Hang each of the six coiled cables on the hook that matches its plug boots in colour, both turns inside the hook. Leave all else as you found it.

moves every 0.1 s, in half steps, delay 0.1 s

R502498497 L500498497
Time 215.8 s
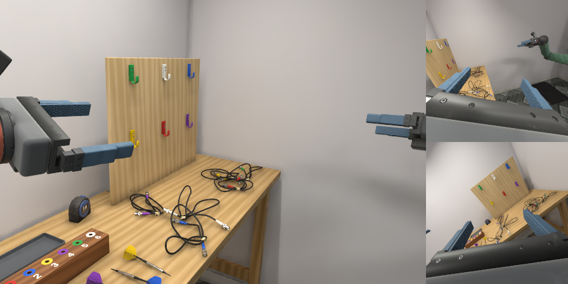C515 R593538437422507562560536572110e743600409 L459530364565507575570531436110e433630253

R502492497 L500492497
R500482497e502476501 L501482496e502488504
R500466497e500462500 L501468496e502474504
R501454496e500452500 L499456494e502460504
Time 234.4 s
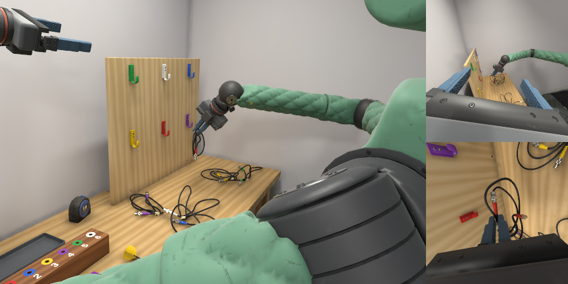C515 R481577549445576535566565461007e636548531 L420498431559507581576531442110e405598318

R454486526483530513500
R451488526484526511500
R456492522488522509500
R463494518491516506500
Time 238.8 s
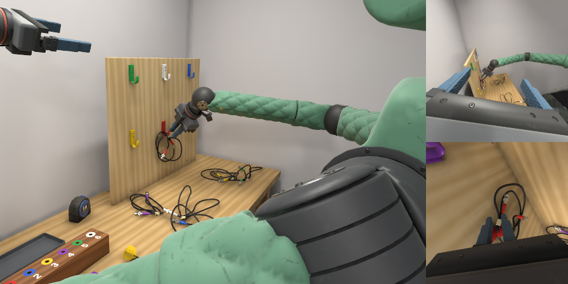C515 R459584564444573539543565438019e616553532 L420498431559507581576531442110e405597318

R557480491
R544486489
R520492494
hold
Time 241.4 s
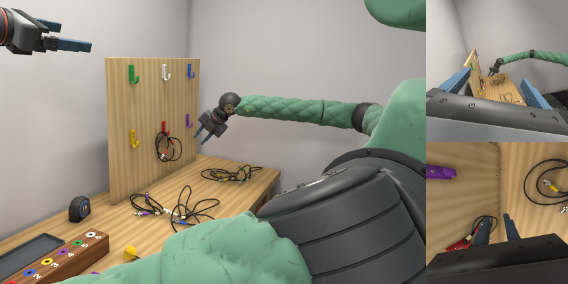C515 R487592572447579531581558491029e641550530 L420498431559507581576531442110e405597318

R533524518517470484504
R533524515517470484500
R535522516518468483500
R533520518519468484500
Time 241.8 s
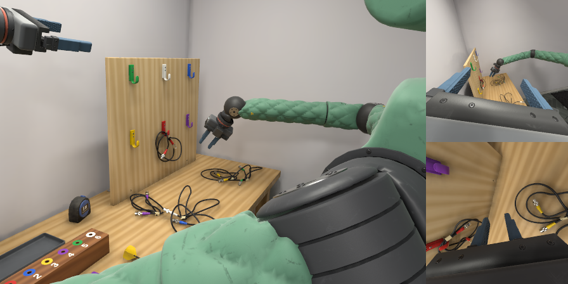C515 R493597575449581530586550513033e644550529 L420498431559507581575531442110e405598318

R533520518518468485505
R533522518517470484500e503498499
R535522519517470484500
R532520517517470484500
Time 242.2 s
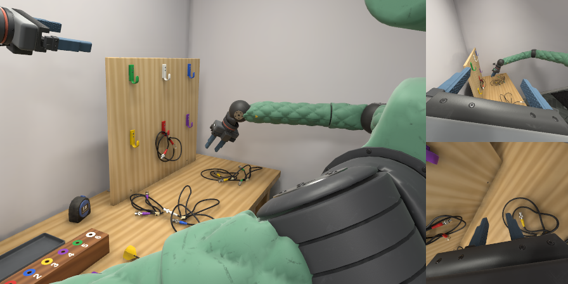C515 R500603580452583529584535541038e648549528 L420498431559507581575531442110e405597318

R533524518518468483504
R533522518518468483500
R533522518517470484500
R533522518517470484500
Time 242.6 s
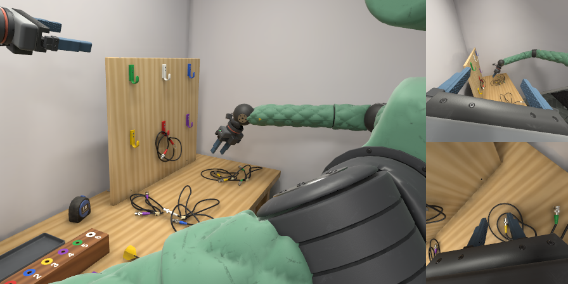C515 R507608584456585528576519563042e651550527 L420498431559507581575531442110e405597318

R533520518517470484504
R528518515516472486500
R523514512513478489500
R516510508510484492500
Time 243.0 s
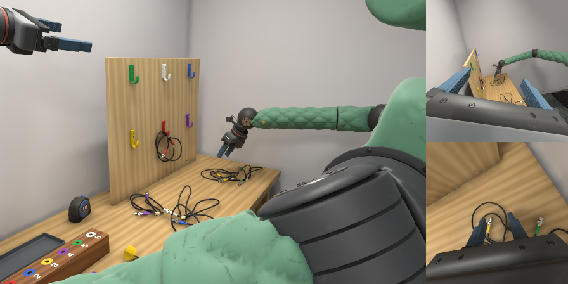C515 R513613588459586529563504578046e654550527 L421498431559507581575531442110e405597318

R511504505506490494500
hold
R503496499
hold
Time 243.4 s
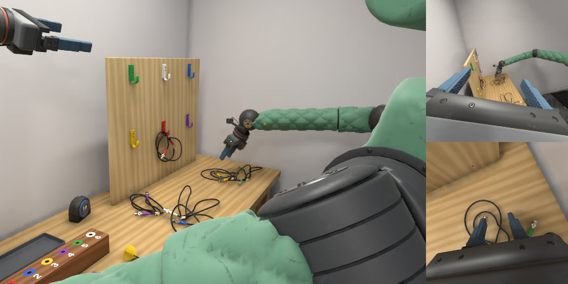C515 R515614589459587529559500581046e655551526 L421498431559507581575531442110e405597318

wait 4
R498496496
hold
hold
hold
R499508497502500501496
R499524497503498502482e486508503
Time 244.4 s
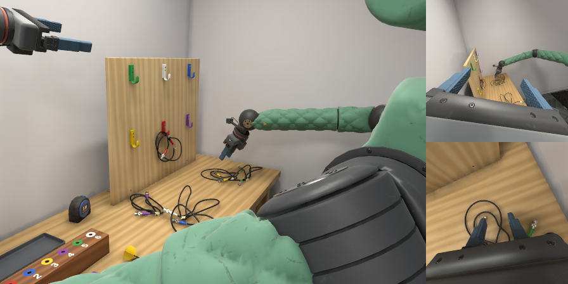C515 R514614589459586530559500581046e654551527 L421498431559507581575531442110e405597318

R498544496504498505500
R498554496506500506500
R499554495
R500542496501500503500
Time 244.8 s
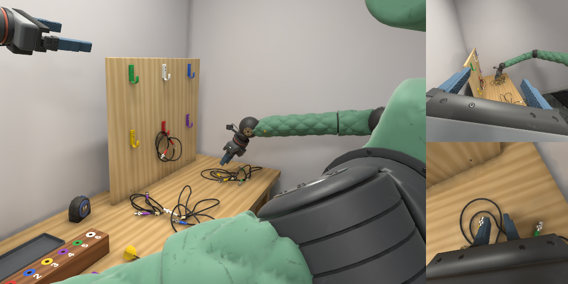C515 R514625589457584532559500581028e654554526 L421498431559507581575531442110e405598318

R499526497501500503500
R501516498
R499504497
hold
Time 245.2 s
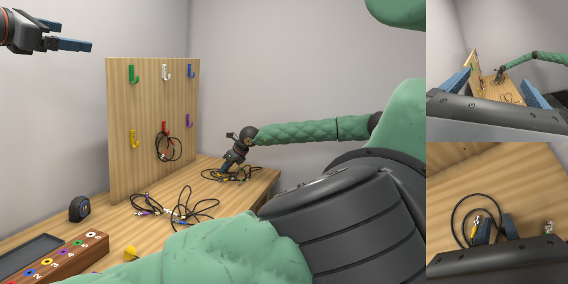C515 R514630589456584532559500581028e654556526 L421498431559507581575531442110e405598318

hold
R501496498500500500472
hold
hold
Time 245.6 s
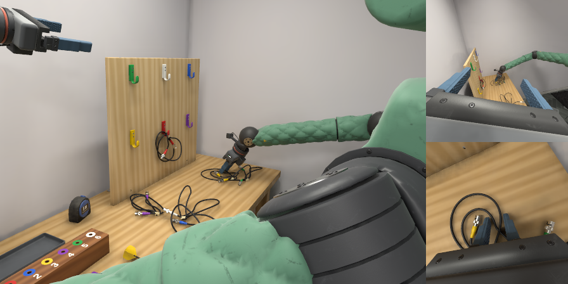C515 R514631588456584532559500581028e654556526 L421498431559507581575531442110e405598318

hold
hold
hold
hold
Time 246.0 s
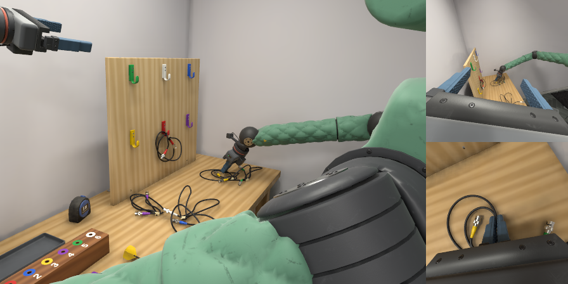C515 R514631588456584532559500581004e654556526 L421498431559507581575531442110e405598318

hold
hold
R499488497
R498480496503498499500
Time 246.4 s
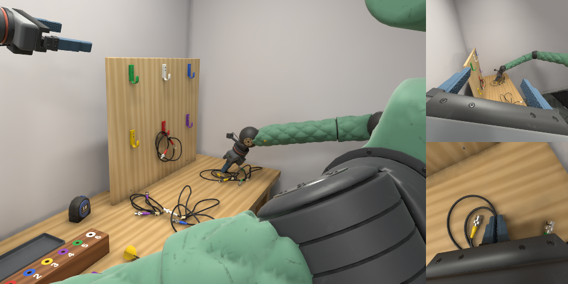C515 R514631588456584532559500581004e654556526 L421498431559507581575531442110e405598318

R495466492505494499500
R491452488505490499500
R484430481508484498500e491478504
R478418475514480497500e491474504
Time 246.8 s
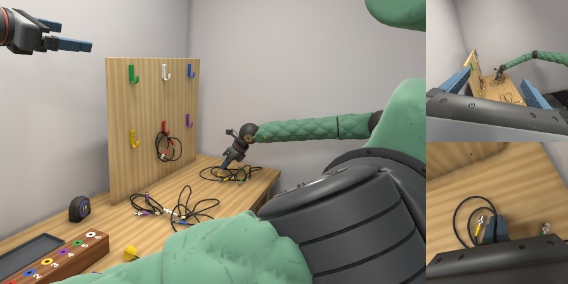C515 R512623587455583533554497584004e655553526 L421498431559507581575531442110e405597318

R474406470514478497500e488476504
R473402464514478497500e484476507
R471396463514478497500e480472506
R467402461513478498500e480476506
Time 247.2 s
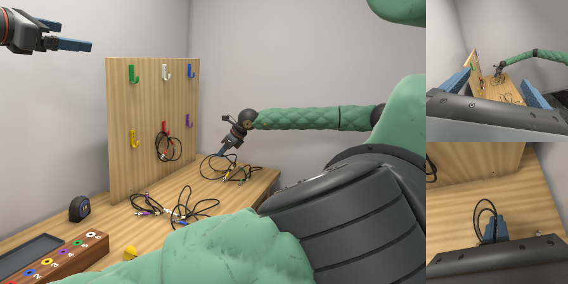C515 R508607582452581533542488590004e655548526 L421498431559507581575531442110e405598318

R463406456513476498500e474474508
R463430449515476498500e470486507
R459444444518474497500e467486508
R454462437518470497500
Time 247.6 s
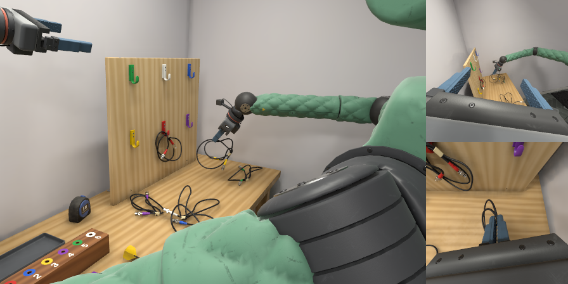C515 R499588572447578533525477594004e652542527 L421498431559507581575531442110e405597318

R455474432519468495500
R454480430521468496500
R454484430520468498500
R455484432518468497500e457496509
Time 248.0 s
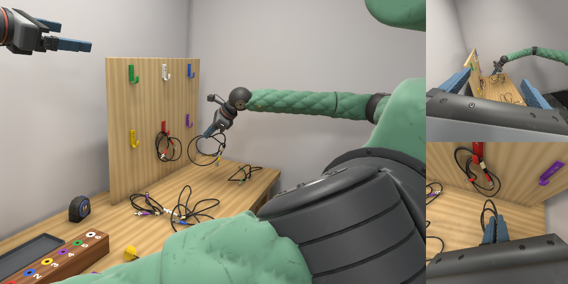C515 R490583559442575532503462593004e647541529 L420498431559507581575531442110e405597318

R454484430521466496500e453490509
R454484430521468496500
R455486428521468496500
R454482430521466496500
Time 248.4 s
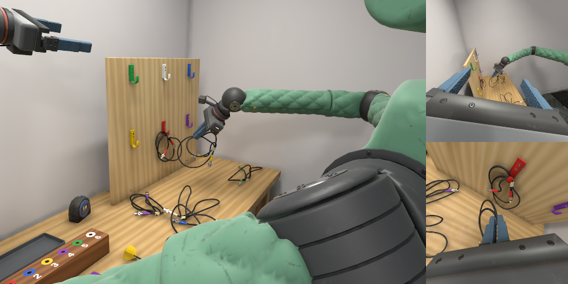C515 R480581545437572528480450584004e640539530 L420498431559507581575531442110e404598318

R456484431518468497500
R456484431518468497500e445486506
R455484428521468496500
R457484429521468496500
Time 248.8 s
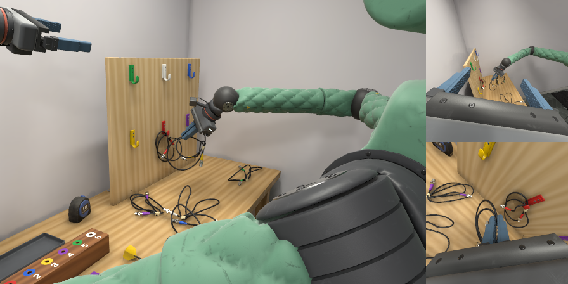C515 R471578532433571524463441571004e634537531 L420498431559507581575531442110e404598318

R457488429519468495500
R456484431521468496500
R456484431520468498500e436486501
R456486433518468497500e439484500
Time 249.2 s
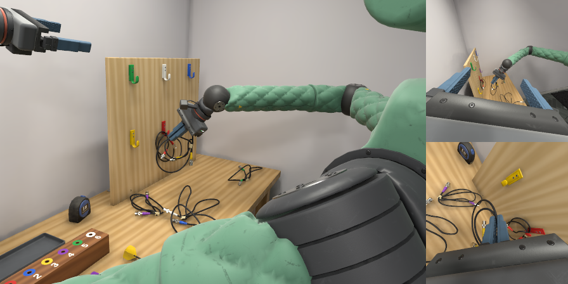C515 R460575516430569518445432548004e621534532 L420498431559507581576531442110e405598318

R452486445518468497500e437486499
R448488459518470497500e434486497
R450490479518474497500e435488495
R456494494514480497500
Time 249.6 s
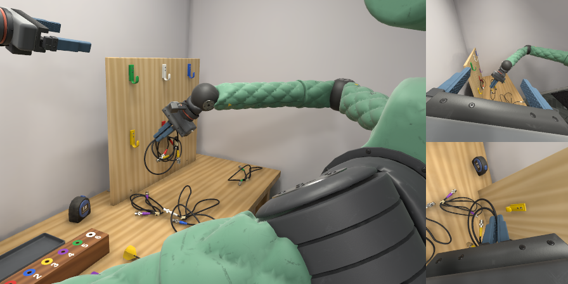C515 R449573506429569511435428525004e610529531 L420498431559507581576531442110e405597318

R465494504510486499500
R479496508504490500500
R491494506
hold
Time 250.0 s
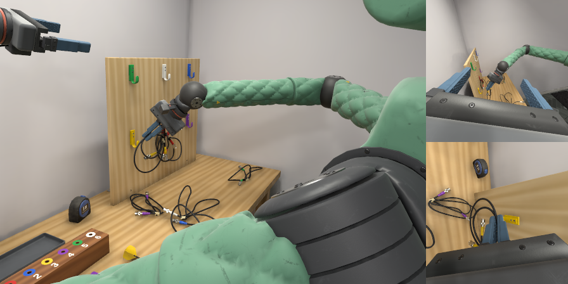C515 R442573507428569508432428514004e605529531 L420498431559507581576531442110e405597318

R503496499
hold
hold
hold
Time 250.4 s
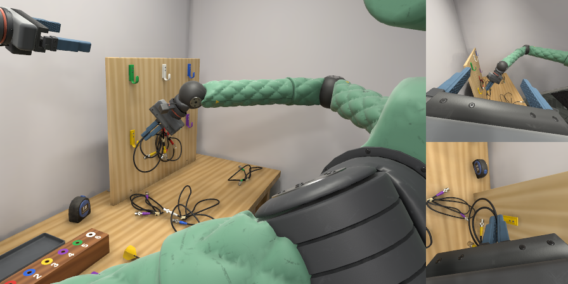C515 R442573507428569508432428514004e605529531 L420498431559507581576531442110e405597318

R506498501
hold
R506498501
hold
